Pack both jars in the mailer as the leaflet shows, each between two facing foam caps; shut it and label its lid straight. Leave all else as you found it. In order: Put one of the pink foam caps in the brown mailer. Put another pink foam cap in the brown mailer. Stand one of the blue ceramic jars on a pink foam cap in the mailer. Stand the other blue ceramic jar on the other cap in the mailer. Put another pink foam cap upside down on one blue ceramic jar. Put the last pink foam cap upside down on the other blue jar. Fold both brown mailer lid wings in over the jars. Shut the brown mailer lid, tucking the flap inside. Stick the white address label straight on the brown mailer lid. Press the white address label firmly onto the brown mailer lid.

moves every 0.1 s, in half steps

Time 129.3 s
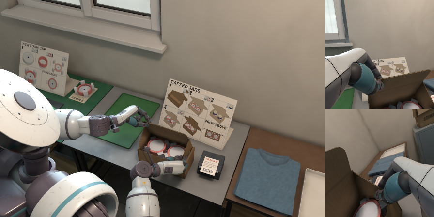C543 R522808490539550577591491460000t522547654i525566656m508555581e482809347 L479772516569571514465550421000t519448652i525431654m509445580e318758503

L494512488538500485500e481544456
L494514488538500483500e483544454
L494514486536500482500e485546448
L494518486536500482500e485552442
R500498500 L494518486538500483500t510477490m500499500
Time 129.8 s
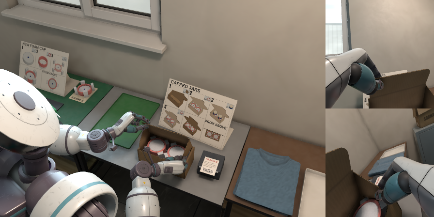C543 R522808490539550577591491460000t521547654i525566656m508555581e482809347 L478773514578553534474576441000t520447652i524430655m509445579e314769491

L492526484538500485500
L494526484538500485500
L494528484536502484500
L494530484534502484500t508479491i505524490
L494530486534500484500e506518482
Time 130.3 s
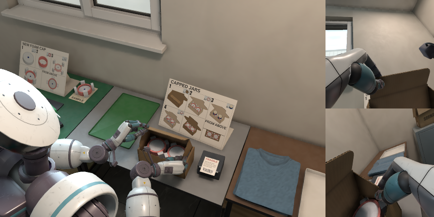C543 R522808490539550577591491460000t521547654i525566656m508555581e482809347 L476778511584529546486594468000t525446652i530429655m509444579e312779478

L496534486530500486500i503525489e512512492
L500534488528502488500t502479491i497527488
L500538490524502490500
L500538492524502490500
L498538496520500492500t505480491i504524490
